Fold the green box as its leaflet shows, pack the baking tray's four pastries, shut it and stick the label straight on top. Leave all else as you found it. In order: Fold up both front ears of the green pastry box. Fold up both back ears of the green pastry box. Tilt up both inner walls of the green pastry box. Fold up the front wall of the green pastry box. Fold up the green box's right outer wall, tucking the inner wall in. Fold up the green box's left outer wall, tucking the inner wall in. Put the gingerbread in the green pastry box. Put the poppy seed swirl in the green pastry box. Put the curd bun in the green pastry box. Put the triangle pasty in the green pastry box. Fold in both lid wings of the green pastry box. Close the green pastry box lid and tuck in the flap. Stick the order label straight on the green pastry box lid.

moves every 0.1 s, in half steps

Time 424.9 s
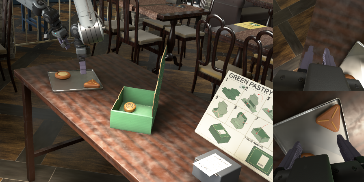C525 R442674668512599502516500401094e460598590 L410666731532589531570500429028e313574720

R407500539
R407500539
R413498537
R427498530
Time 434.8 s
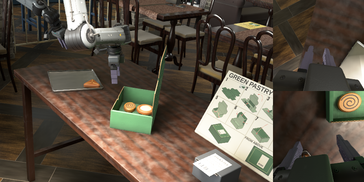C525 R487668634512599500495500400091e456596558 L410666731532589531570500429028e313574720

R421502567500492500500
R420504569500492500500
R423508568500492500500
R425516567500492500500
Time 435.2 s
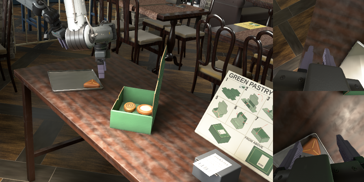C525 R470670649512599500501500400091e454598566 L410666731532589531570500429028e313574720

R428522561500494500500e528504550
R442522550502496501500
R458516538502496501500
R476510518
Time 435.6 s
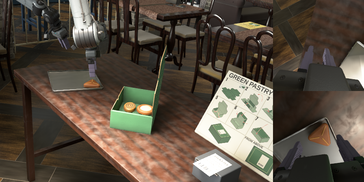C525 R458674660512599501505500400091e459599576 L410666731532589531570500429028e313574720

hold
R501500498
hold
R500500500500502500500
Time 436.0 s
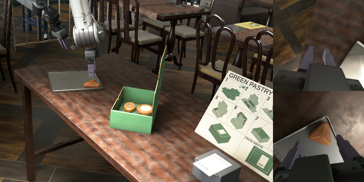C525 R458674660512599501504500400091e459599576 L410666731532589531570500429028e313574720

R498504499500514500500
R497506497500526500500
R497508497500538500500
R497510497500548500497
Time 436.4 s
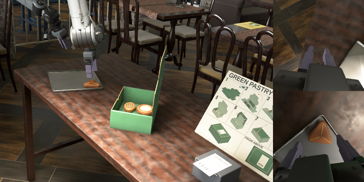C525 R457676659512599498481500402091e456600576 L410666731532589531570500429028e313574720

R495510496500550500500
R496510494500550500500
R496510494500550500500
R496512494500550500500
